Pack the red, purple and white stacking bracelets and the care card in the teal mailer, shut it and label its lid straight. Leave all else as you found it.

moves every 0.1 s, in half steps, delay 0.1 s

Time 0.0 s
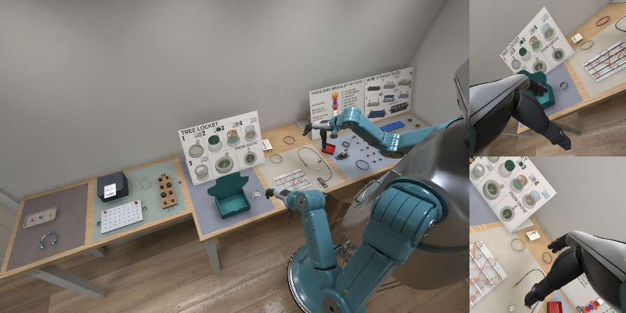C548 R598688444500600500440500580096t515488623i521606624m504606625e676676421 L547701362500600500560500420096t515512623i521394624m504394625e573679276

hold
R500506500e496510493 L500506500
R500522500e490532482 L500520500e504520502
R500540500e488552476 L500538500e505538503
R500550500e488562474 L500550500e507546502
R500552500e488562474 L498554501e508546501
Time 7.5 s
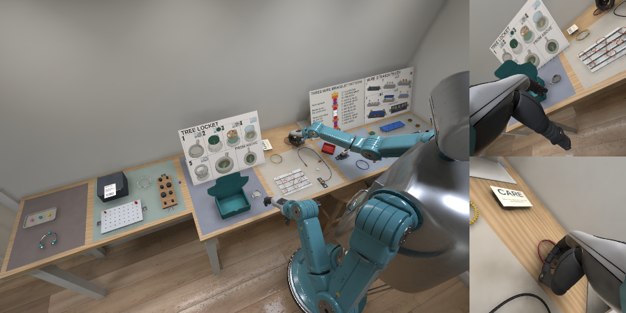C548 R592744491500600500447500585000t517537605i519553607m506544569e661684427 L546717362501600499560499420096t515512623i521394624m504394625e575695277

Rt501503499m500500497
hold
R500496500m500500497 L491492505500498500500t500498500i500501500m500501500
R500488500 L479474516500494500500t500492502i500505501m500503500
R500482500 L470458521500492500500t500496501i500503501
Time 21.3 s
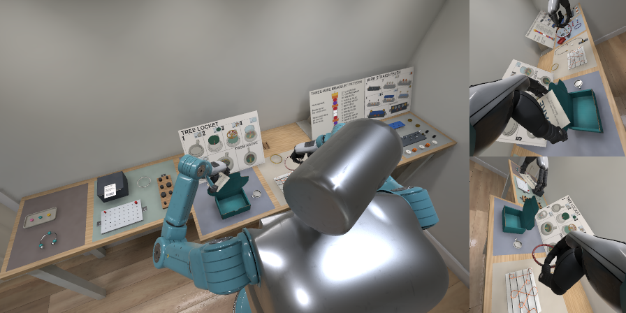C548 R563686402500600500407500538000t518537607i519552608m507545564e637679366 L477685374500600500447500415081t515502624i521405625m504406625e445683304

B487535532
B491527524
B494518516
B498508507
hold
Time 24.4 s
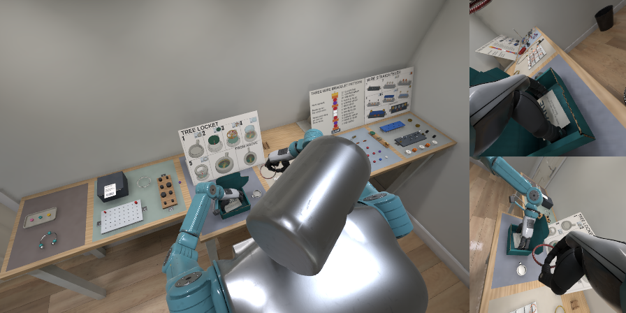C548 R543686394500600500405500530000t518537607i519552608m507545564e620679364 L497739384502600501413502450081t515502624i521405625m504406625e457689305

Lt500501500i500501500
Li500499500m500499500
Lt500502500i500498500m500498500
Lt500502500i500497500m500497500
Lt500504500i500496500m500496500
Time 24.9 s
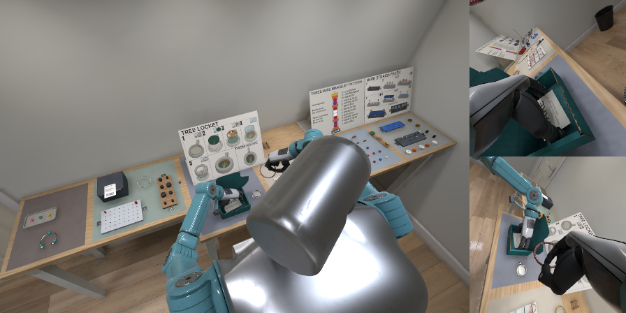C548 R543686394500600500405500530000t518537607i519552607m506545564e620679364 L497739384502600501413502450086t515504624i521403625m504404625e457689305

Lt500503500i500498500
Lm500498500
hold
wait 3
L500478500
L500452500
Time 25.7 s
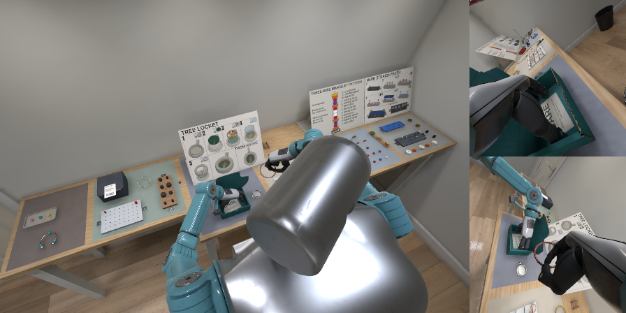C548 R543686394500600500405500530000t518537607i519552607m506545564e620679364 L497739384502600501413502450091t515507624i521401625m504401625e456689305

L497422500t500499500
L496412498500498500500
L497438500
hold
hold
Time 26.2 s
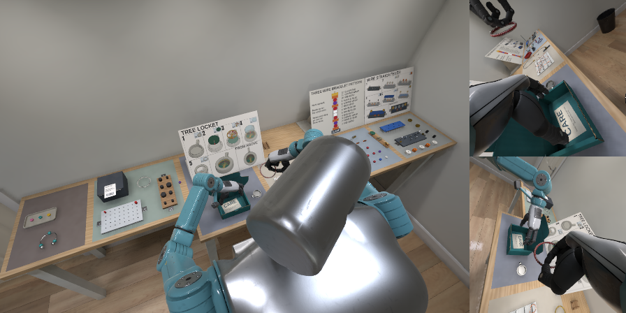C548 R543686394500600500405500530000t518537607i519552607m506545564e620679364 L497722383502600501414502449090t515506624i521401625m504401625e453687307

hold
L500500500
R483516496500498500500 L482486492500490500500t500504500i500497500m500496500
R450544488500492500500 L448464479500470500500t500507499i500493499m500492500
R423566482500488500500 L417456469500456500500i500495499
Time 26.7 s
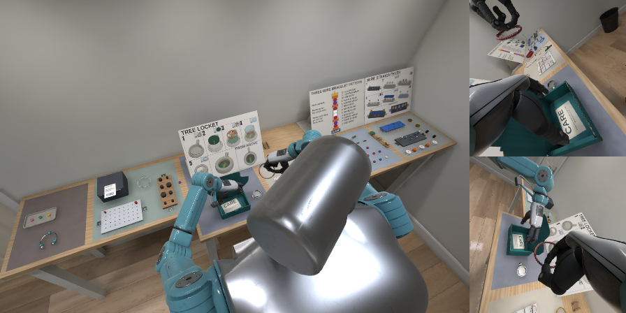C548 R539690393500600500404500528000t518537607i519552607m506545564e617680364 L492718382502600502419502441096t515510624i521397625m504397625e450687303

R415570481500488500500 L403464462500448500500
R418572481500488500500 L402472460500446500500
R419572483501488502500 L402474460498444501500i500499500
R418572481501488502500 L401474462497444500500e472502434
R418572481501488502500 L401476462500444500500
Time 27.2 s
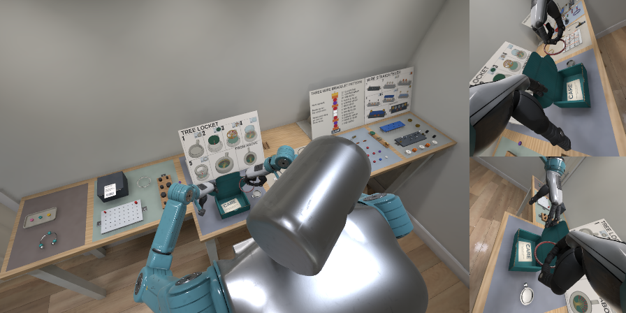C548 R517709388500600500402500517000t518537607i519552607m506545564e602687361 L467710372501600502457502410096t515513623i521394624m504393625e439688285

R426574485501488502500 L401476462500444500500
R440576489500492500500 L401476462498444501500
R458578494500496500500 L402474460498446501500
R470582499501498502500 L402474460498446501500
R481578503 L401474462500444500500
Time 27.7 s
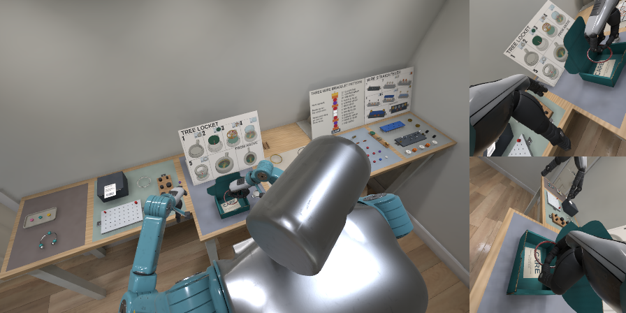C548 R503729385500600500401500511000t518536607i519552607m506545564e591691356 L440703361500600502506502400096t515513623i521394624m504393625e433686271

R489570502 L401476462500444500500
R494558502 L401476462498444501500
R498546501 L401474462498444501500e492494488
R500528500i500497499 L402474463498444501500
R500512500 L403476462498446501500
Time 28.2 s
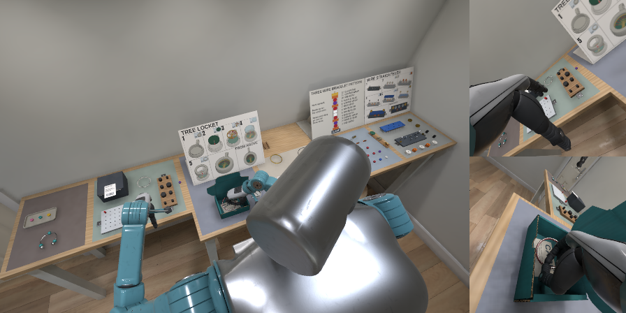C548 R501742386500600500401500511000t518536607i519551607m506545564e589693354 L414697351499600502554502416096t515513623i521394624m504393625e430684266

L401474462498446501500
L399474463498444501500
L399474463500444503500
L402474463500444503500
L424480470500456500500
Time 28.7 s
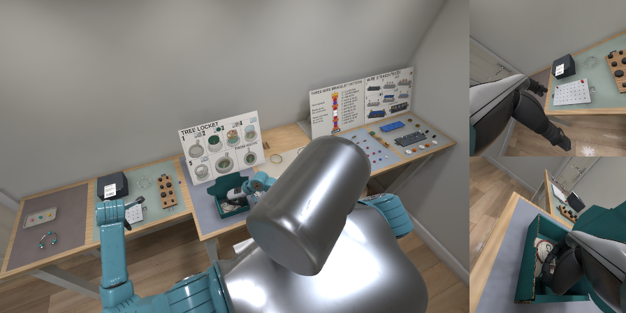C548 R501743386499600500401499511000t518537606i519552608m507545564e589693354 L388690340498600501588502453096t515513623i521394624m504393625e426680268

L461490486500478500500
hold
hold
hold
hold
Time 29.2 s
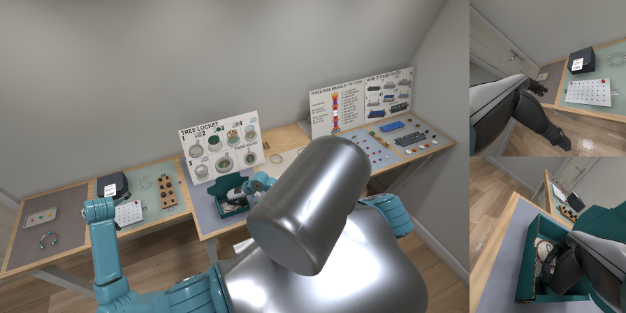C548 R501743386500600500401500511000t518537606i519552608m507545564e589693354 L383689339498600501592502462096t515513623i521394624m504393625e425678269

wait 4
Rt500503499
Rt500501500i500499500
Rt500499500i500501500
Rt500498500i500502500
Rt500497500i500502500 L501500502
Rt500497500i499503500
Rt500494502i499507500m500500502
R500500500t500493502i499509500m500499505
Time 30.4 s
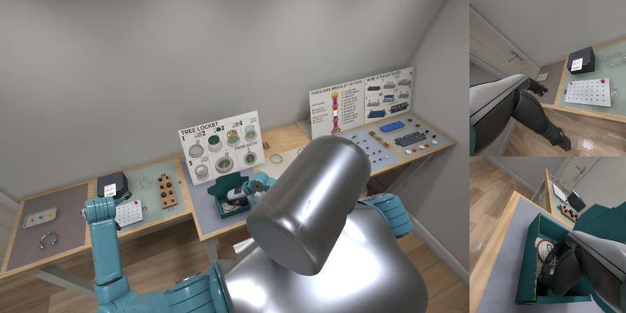C548 R501743386500600500401500511003t518533606i518557608m507545565e589693353 L383689339498600501592502462096t515513623i521394624m504393625e425678269

Rm500500504
Rt500498499m500500506
Rm500500505
Rm500499504
Rt500501500m500500502
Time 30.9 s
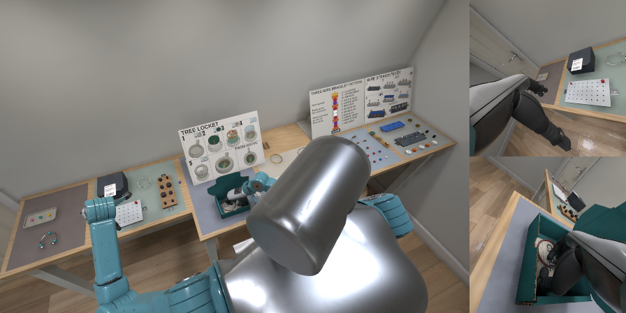C548 R501743386500600500401500511010t518529606i518563608m507543573e589693353 L383689339498600501592502462096t515513623i521394624m504393625e425678269

hold
Rt500502500
hold
Li499500500m500501500
Li498500500m500515500
Li496500500m500547485
Li495500500m501555465
Lm502541454
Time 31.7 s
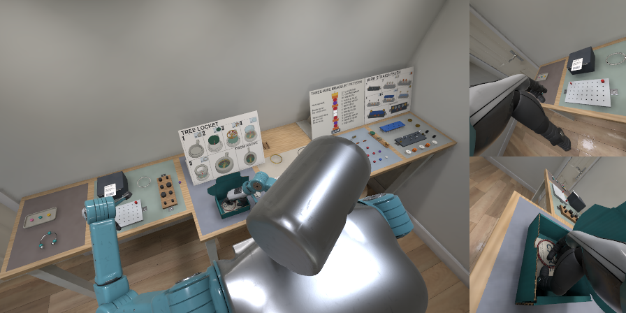C548 R501743386500600500401500511008t518530607i518563608m507544574e589693353 L383689339498600501592502462081t515513623i517394624m504439609e425678269

Lm502517465
hold
hold
hold
R500478500t500498500i500502500 Lt500494501i499507501
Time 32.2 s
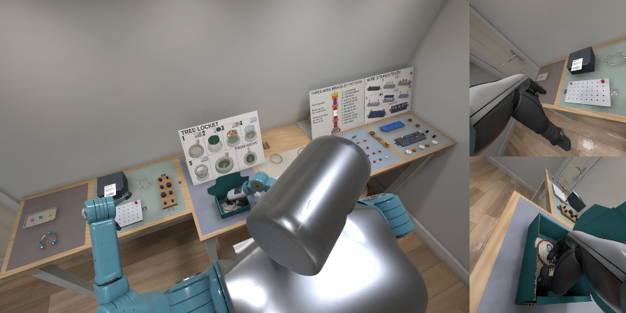C548 R501743386500600500401500511008t518530607i518563608m507544574e589693353 L383689339498600501592502462072t515513623i516396624m506456575e425678269

R500452500 Lt500489501i499512501
R500422500 Lt500487501i500511500
R501404502 Lt500489499i500507498
R515402508499506498500 Lt500489493i500508490
R532414515499516498500 Lt501487485i501512483
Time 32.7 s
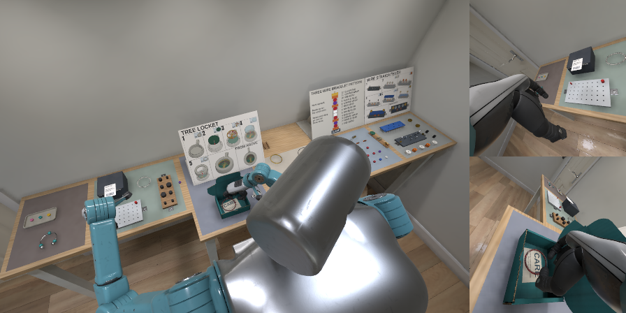C548 R502724387500600500401500512011t518529606i518565608m507544574e591690358 L383689339498600501592502462045t515495622i515413623m506456574e425678269

R558436524500530500500 Lt501489484i501510484
R581454536500542500500e555506490 L500500500t501491489i501509491
R595466539499548498500 Lt501489495i501510498
R596468541499548498500 Lt501490498i501510500
R596466541500548500500 Lt501491499i501505500
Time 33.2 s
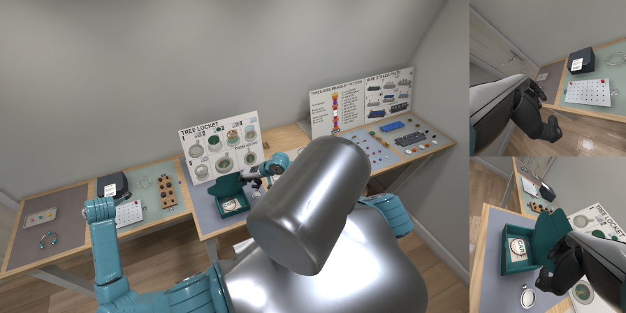C548 R523711395500600500412500547011t518529606i518565608m507544574e604690357 L383689339498600501592502462018t517477606i517431608m506456574e425679269

R596466541500550500500 Lt500499500
R596466541499550498500 Lt500499499i501506498m500500498
R595468542499550498500 Lt500503500i500502500m499500500
R595468542502548499500 Lt500498500m500500501
R596468541502548499500 Lt500495499i500504499m500500499
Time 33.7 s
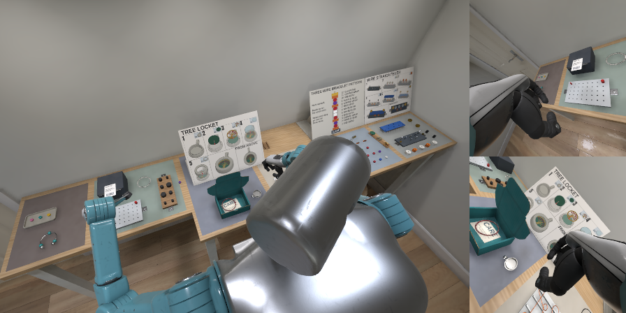C548 R548702406499600500441500581011t518529606i518565608m507544574e617688354 L383689339498600501592502462014t517475606i518435607m506456574e425679269

R596466541500550497500 Lt500499500i500499500m500500501
R595466539499550498500 Lt500499500
R595466542499548498500 Lm500500501
R595466542500548500500
R596466541502550499500
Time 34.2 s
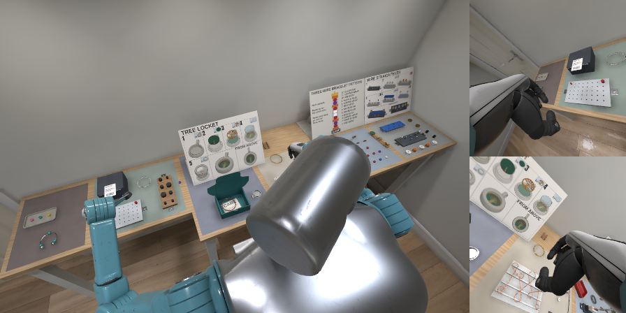C548 R573693417499600500482500598011t518529606i518565608m507544574e625684354 L383689339498600501592502462011t517471606i518434607m506456575e425679269

R595466539500548497500
R585468537499544498500
R576472532500540500500
R554482522502528499500
R532488515500516497500
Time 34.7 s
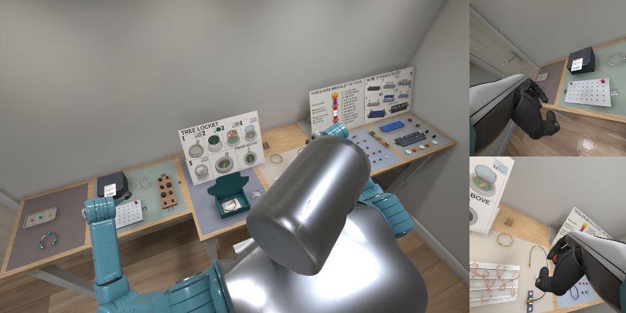C548 R594685426499600500519500598011t518529606i518565608m507544574e628680357 L383689339498600501592502462011t517471606i518434607m506456575e425679269

R514494507
hold
hold
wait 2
B500499499
B503497491
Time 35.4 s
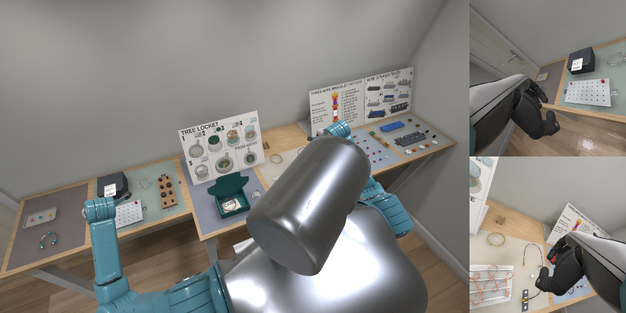C548 R596684426501600500521500598011t518529606i518565608m507544574e629679358 L383689339498600501592502461011t517471606i518434607m506456575e425679269

B508493475
B512487458
B516483446
B518481438
B519480435
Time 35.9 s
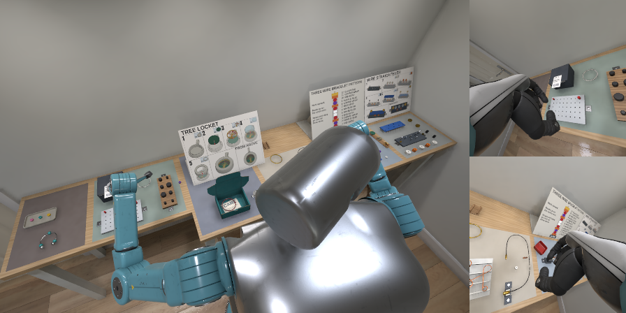C548 R623684425500600500537500593011t518529606i518565608m507544574e645679352 L400689373498600501585502447011t517471606i518434607m506456575e430679297

B518480438
B516483446
B512488458
B507493475
R496498498
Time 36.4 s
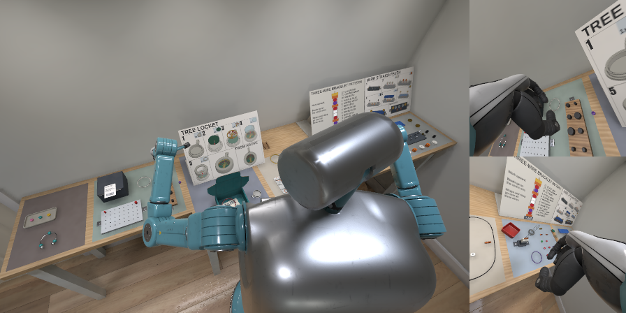C548 R654685418500600500553500585011t518529606i518565608m507544574e661679342 L424689408498600501574502432011t517471606i518434607m506456575e440678328

hold
hold
hold
hold
R523534517 L469530501
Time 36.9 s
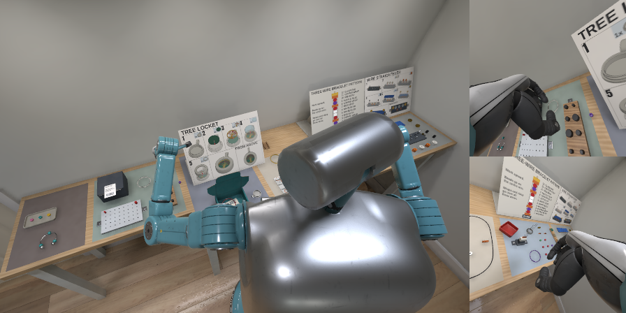C548 R653685418500600500553500585011t518529607i518565608m507544574e661679342 L424689407498600502574502433011t517471606i518434607m506456575e440679327

R544568533 L436560502
R557586541 L422574504499500498500
R558586542 L420572506
R558586542 L420574503
R555586542503502500500 L420574503500500500500
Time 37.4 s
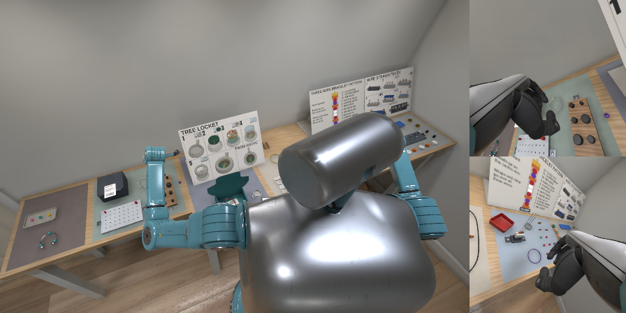C548 R667705428500600499553501585011t518528607i518565608m507544574e660681339 L405706408500600501574501432011t517471606i518434607m506456574e439679323

R555584542 L423576503
R555584542 L427576505
R551578538 L435574504
R544566533 L444566503
R531546523 L462546501
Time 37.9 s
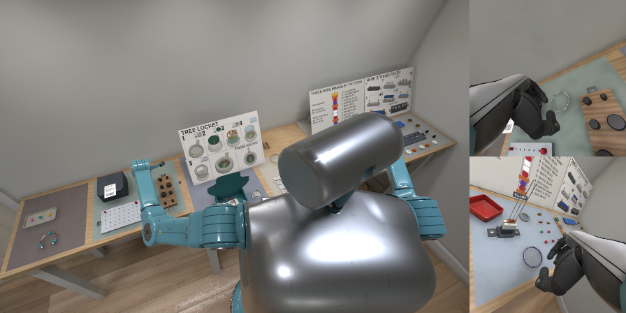C548 R680725438499600499554501584011t518528607i518565608m507544574e657681345 L387725409500600500574500432011t517471606i518434607m506456574e439678328

R520528514 L479528503
L491512502
R503504503
hold
hold
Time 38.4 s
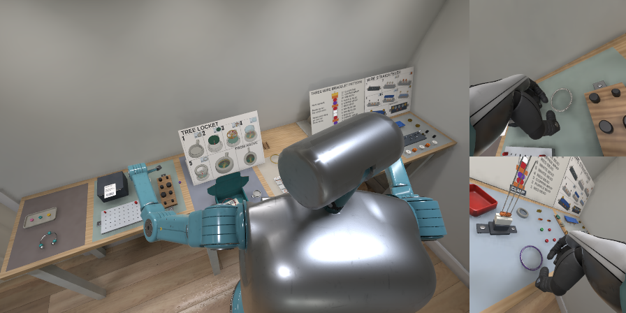C548 R682729440500600500554500584011t518528607i518565608m507544574e656680348 L385729409500600501574501432011t517471606i518434607m506456574e439677330

hold
hold
L499500498
L496500498
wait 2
L500498500
hold
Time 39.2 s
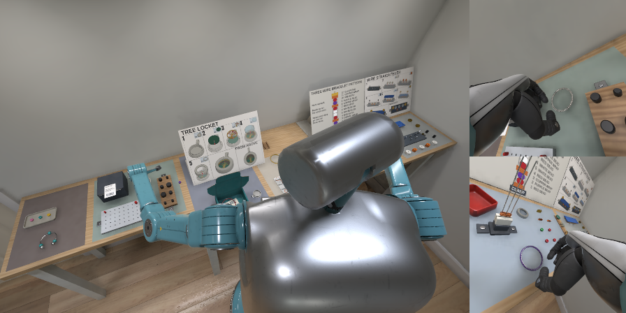C548 R682729440500600500554500584011t518528607i518565608m507544574e656680348 L384729409500600501574501432011t517471606i518434607m506456574e439677330

hold
R491522505 L505524509499500498500
R482544510 L511546519
R479556513 L514556522
R485550510 L510550518498500501500
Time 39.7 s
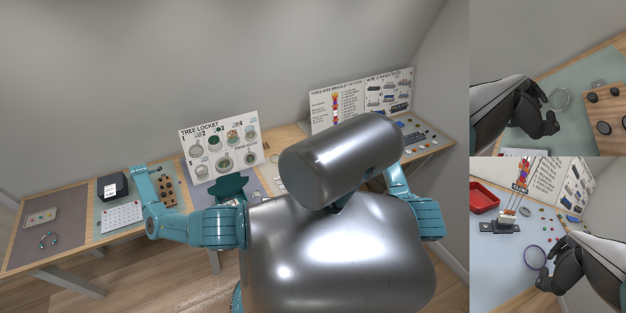C548 R680735441500600500554500584011t518528607i518565608m507544574e652681350 L386735411501600500574500432011t517471606i518434607m506456574e442677334

R491540505 L505542509
R497532503 L503534503500500500500
R498526501 L500526500
R500518500 L500518500
R502510499 L500512500
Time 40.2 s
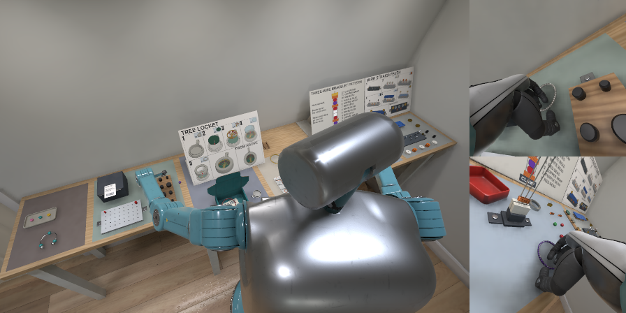C548 R678744442500600500554500584011t518528607i518565608m507544574e649682352 L387744413500600499574499432011t517471606i518434607m506456574e444677339

hold
Ri499501500 L502504499
Rt499500500 Lt500500501i499499502
hold
Rt500505500i501496501 Lt500495500i500504501
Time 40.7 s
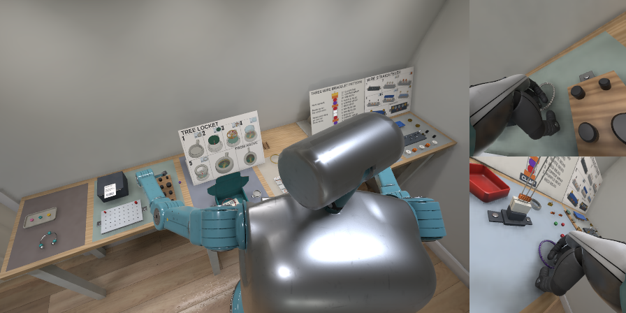C548 R678745442500600500554500584011t518529606i518565607m507544574e649682352 L386744413500600500574500432011t517471606i518435607m506457574e444677339

R499502498i500496501 L502504499
Ri500496501 L502504499i501505500
R499502498i500495500 Li500505500
Rt500501500 Lt500499500
Rt500501500i501495500 Lt500499500i500504500
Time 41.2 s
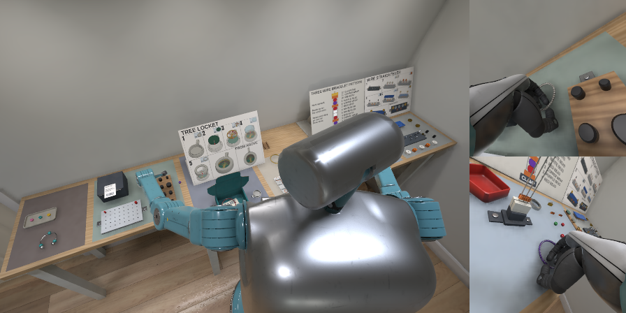C548 R678744442500600500554500584003t518534606i518559607m507544574e649682352 L386744413500600500574500432003t517466606i518441607m506457574e444677339

Rt500502500i501496500 Lt500498500i500504500
Rt500503500i501496500 Lt500497500i500504500
Rt500503500i500496500 Lt500497500i500504501
Rt500503500i500496501 Lt500497500i500504501
R500498500t500498500i500501501 L502500499t501500500i500502500
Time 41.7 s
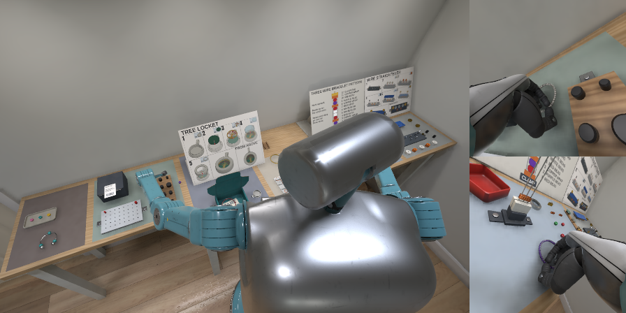C548 R678744442500600500554500584000t518537607i519554608m507544574e649682352 L386744413500600500574500432000t517463607i519446608m506457574e444677340

R500492500t500500499i500499499 L502492499t500500499i500501499m500500499
R500486500t500502498i500498498m500500497 L502482499t501498498i501502498m500500497
R503482500t500504498i500496498 L500474500m500500497
R502476499m500500497 L499464498t500497499i500503499m500500497
R500464500m500500497 L497444500i500503499m500500497
